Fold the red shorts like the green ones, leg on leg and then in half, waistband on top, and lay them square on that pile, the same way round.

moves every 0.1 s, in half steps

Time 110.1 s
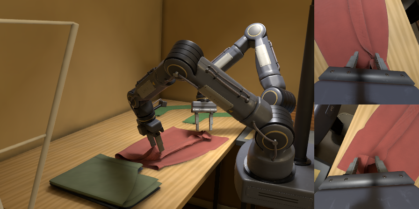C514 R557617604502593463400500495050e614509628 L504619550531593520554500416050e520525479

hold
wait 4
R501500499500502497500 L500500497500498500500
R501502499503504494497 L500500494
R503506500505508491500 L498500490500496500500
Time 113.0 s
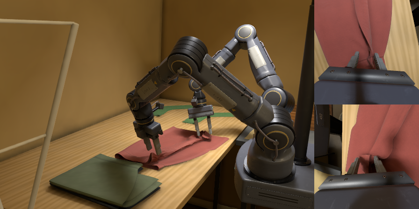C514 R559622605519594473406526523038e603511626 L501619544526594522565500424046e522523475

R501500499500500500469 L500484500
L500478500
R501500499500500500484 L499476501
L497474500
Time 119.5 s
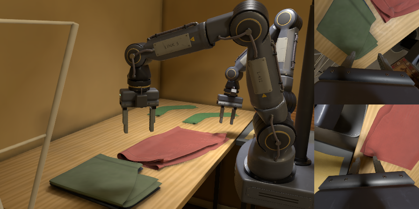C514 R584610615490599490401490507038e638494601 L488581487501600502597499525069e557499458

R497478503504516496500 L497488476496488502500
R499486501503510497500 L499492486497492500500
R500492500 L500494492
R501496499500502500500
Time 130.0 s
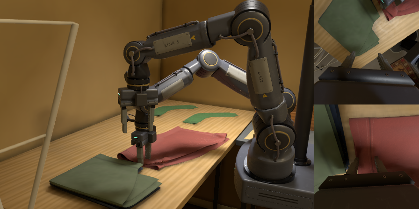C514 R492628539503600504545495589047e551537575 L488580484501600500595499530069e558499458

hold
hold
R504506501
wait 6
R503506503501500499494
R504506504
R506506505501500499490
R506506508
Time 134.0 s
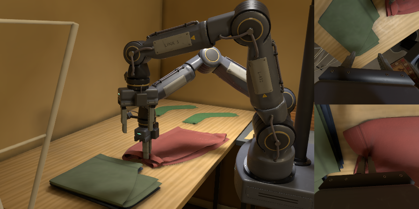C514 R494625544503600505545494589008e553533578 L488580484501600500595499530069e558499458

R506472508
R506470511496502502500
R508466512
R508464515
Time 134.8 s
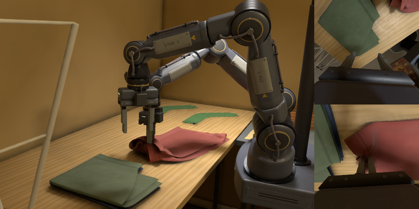C514 R498611550501600501546499589008e560523586 L488580484501600500595499530069e558499458

R519450536494500503500
R522452539494500503500
R523454540494500503500
R523458543494502503500
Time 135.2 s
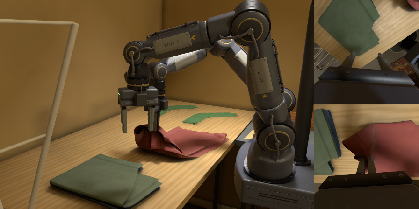C514 R502601558499600497546504589008e568516594 L488580484501600500595499530069e558499458

R525462544494500503500
R526464548494500503500
R528466550496500502500e540482542
R529470551496500502500
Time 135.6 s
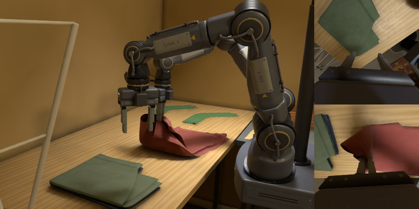C514 R507594567496600493546508589008e577511602 L488580484501600500595499530069e558499458

R528476550496500502500
R525480547496500502500
R523484543496500502500
R523488540
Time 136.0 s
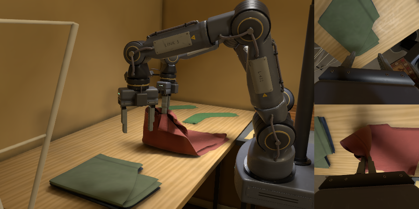C514 R512590577495599490546511588008e585508608 L488580484501600500595499530069e558498458

R522490539499502501500
R522492536499502501500
R520492534497500500500
R517494532
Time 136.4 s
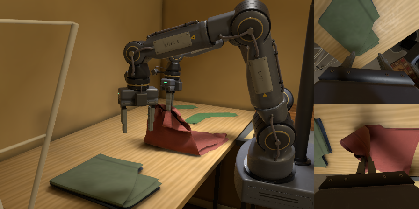C514 R516588585495599488546513588008e591506611 L488580484501600500595499530069e558498458

R515494528499500501500
R515498525
R514498521
R508498512
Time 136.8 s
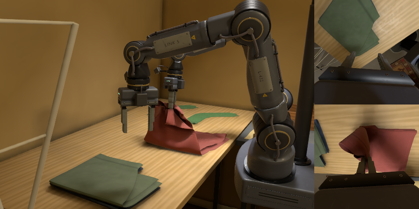C514 R518588590494599488546514588008e595505613 L488580484501600500595499530069e558498458

hold
hold
hold
R503498500
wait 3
R506498508
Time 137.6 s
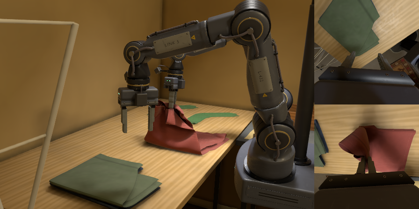C514 R519588591494599488546514588008e595505613 L488580484501600500595499530069e558498458

R509500517499500501500
R514500523
R515502525497500503500
R517504526496500502500
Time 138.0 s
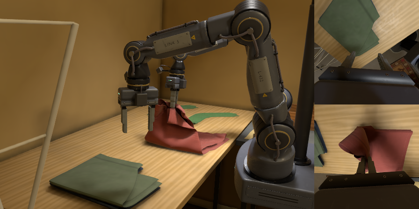C514 R521588595493599487546515588008e598505615 L488580484501600500595499530069e558498458

R517506529493500502500
R517506529492500503500
R518506530490500508500
R520508532488500508500
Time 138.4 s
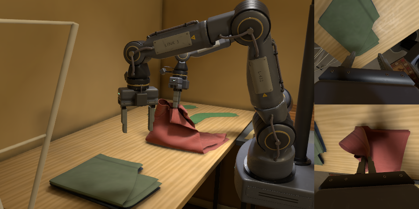C514 R524590601490598481545521587008e603505617 L488580484501600500595499530069e558498458

R520510534486500506500
R520514537485500508500
R520516537483500509500
R523518537481502509500
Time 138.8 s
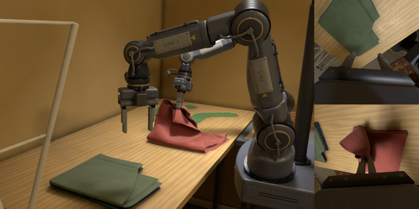C514 R528593609485594470543533584007e609506622 L488580484501600500595499530069e558498458

R523522537479502511500
R520524537479500511500
R520528537479500511500e520530540
R520530537478500512500
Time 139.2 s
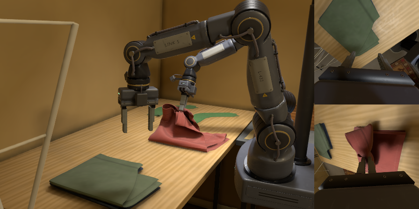C514 R532598617478587457541549577007e613510629 L488580484501600500595499530069e558499458

R522530536479500511500
R520530532481500509500
R517528529482500511500
R517526529483500509500
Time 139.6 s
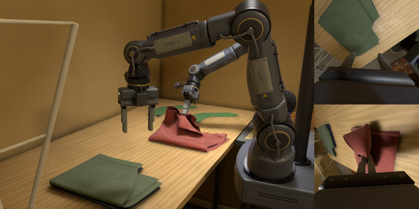C514 R536605624472578445536562569007e616518637 L488580484500600500595499530069e558499458

R517526529485500508500
R515526525488500508500
R514526523489500506500
R512524522490500505500
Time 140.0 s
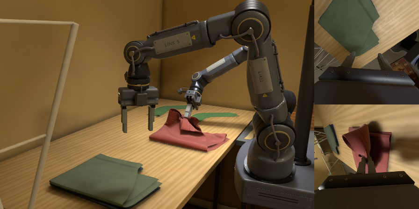C514 R539611629468571437533571563007e618525643 L488580484500600500595499530069e558499458

R512522522492500503500
R512520516
R512520516497502503500
R509518514
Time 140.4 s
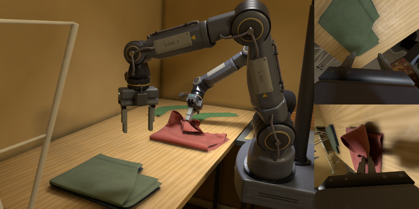C514 R541616633466567434531574560007e619530646 L488580484501600500595499530069e558499458

R508514512
hold
hold
R501498499
hold
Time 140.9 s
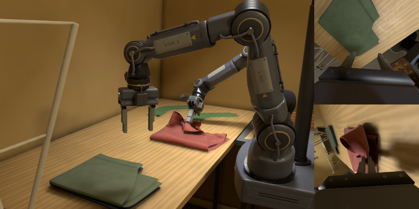C514 R542618635466567434531574559007e619531647 L488580484501600500595499530069e558499458

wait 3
R501498499
hold
hold
R502502504
R505506510
R508508515501498499500
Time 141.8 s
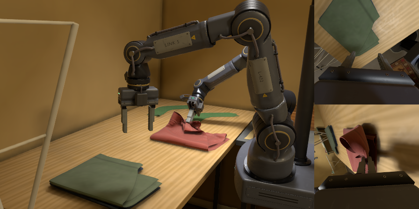C514 R542619636466567434531574559007e619532648 L488580484501600500595499530069e558499458

R508508518506498497500
R507510520
R506510517504500498500
R506510517504500498500
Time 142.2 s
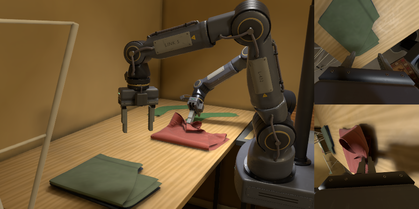C514 R543621640468570436532571562007e618533648 L488580484500600500595499530069e558499458

R506508514
R506508511
R506506508
R503502506
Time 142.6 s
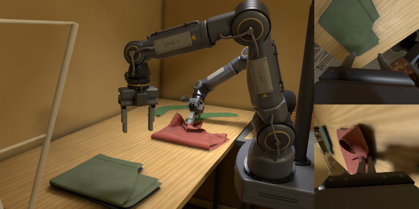C514 R544623643468571437532571563007e618535649 L488580484500600500595499530069e558499458

R501500501
hold
hold
R501498499500500500523
hold
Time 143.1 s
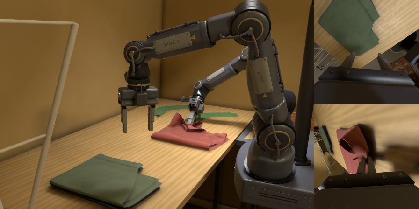C514 R544623643468571437532571563007e618535649 L488580484500600500595499530069e558499458

hold
hold
hold
hold
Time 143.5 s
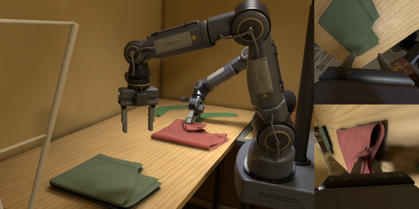C514 R544623643468571437532571563030e618535649 L488580484500600500595499530069e558499458

hold
hold
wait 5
R501494501503500500500
R504488504507500498503
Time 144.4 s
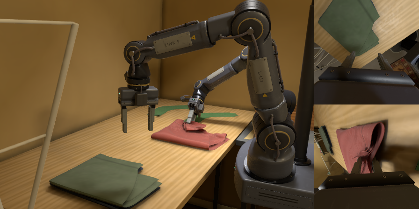C514 R544622643468571438532570564030e618534649 L488580485500600500595499530069e558499458

R510480507510500495500
R512474508511500494504
R512470511515500492500
R513468512517500491500
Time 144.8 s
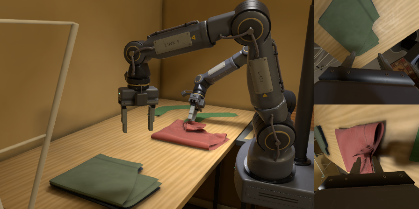C514 R546617645472578445536562570034e619528645 L488580484500600500595499530069e558499458

R515464513519500491500
R516464515518500492504
R515464513517500491500
R515468513515500492500
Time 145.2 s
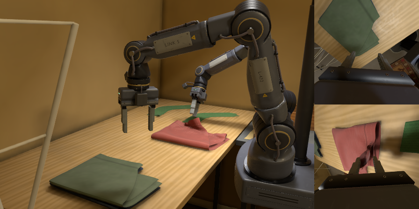C514 R549610649477586455540550577038e619520639 L488580484500600500595499530069e558499458

R512472511514500494500
R510476509511500494500
R507484507508500494500
R504490504506498497503
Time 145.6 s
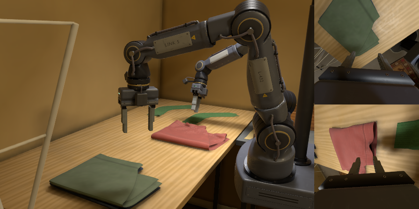C514 R551606651481590462541543580038e620515635 L488580484500600500595499530069e558499458

hold
hold
hold
hold
hold
